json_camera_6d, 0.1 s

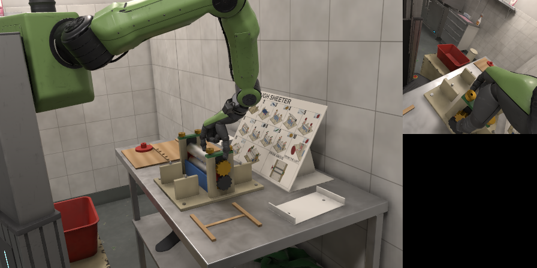R 40 51 1101, 0 96 30, -71 -21 67, 47, tips 15 4 125, 15 90 125, 6 44 74, -10 40 66. Base. Camera 533, -6 -96 -28
{"arm": {"position": [0.040, 0.051, 1.101], "rotation": [-0.707, 0.207, -0.676, -0.707, -0.212, 0.674], "gripper": 0.047, "thumb": [0.015, 0.004, 0.125], "index": [0.015, 0.090, 0.125], "middle": [0.006, 0.044, 0.074], "ring": [-0.010, 0.040, 0.066]}, "base": [0.000, 0.000, 0.000]}

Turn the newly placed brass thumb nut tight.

{"arm": {"position": [0.042, 0.051, 1.100], "rotation": [-0.704, 0.208, -0.680, -0.711, -0.217, 0.669], "gripper": 0.048, "thumb": [0.015, 0.004, 0.125], "index": [0.015, 0.089, 0.125], "middle": [0.006, 0.044, 0.074], "ring": [-0.010, 0.040, 0.066]}, "base": [0.000, 0.000, 0.000]}
